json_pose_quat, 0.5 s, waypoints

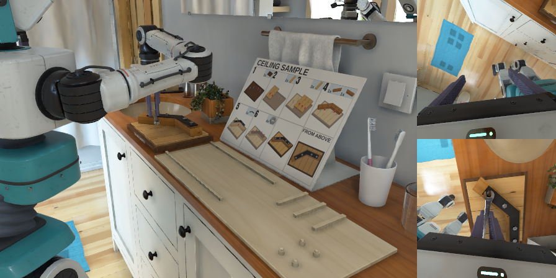R 490 -108 85, 0 0 -100, 65 -76 0, 13. L 290 300 223, 0 0 -100, 0 -100 0, 128. Base. Camera -497 -796 439, 84 41 -36, 43 -90 -1
{"right": {"position": [0.490, -0.108, 0.085], "rotation": [0.001, 0.939, 0.345, -0.002], "gripper": 0.013}, "left": {"position": [0.290, 0.300, 0.223], "rotation": [0.002, 1.000, 0.002, 0.001], "gripper": 0.128}, "base": [0.000, 0.000, 0.000]}

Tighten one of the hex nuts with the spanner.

{"right": {"position": [0.487, -0.106, 0.075], "rotation": [0.075, 0.935, 0.344, 0.055], "gripper": 0.000}}
